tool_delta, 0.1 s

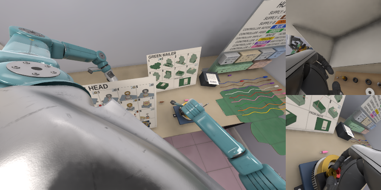R 274 572 245, -1 100 0, 71 0 70, 10, tips 17 29 106, 18 64 108, 6 44 64. L -201 568 415, 0 100 0, -75 0 66, 11, tips 17 -28 107, 18 -66 107, 6 -44 74. Base. Head 39 58. Camera 674, 0 85 53, 100 0 0

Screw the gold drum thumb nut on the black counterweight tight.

R500499501499499553490t500505498i501495498m500500499 L500500500500500500501t500500500i500500500m499500500 B500500500
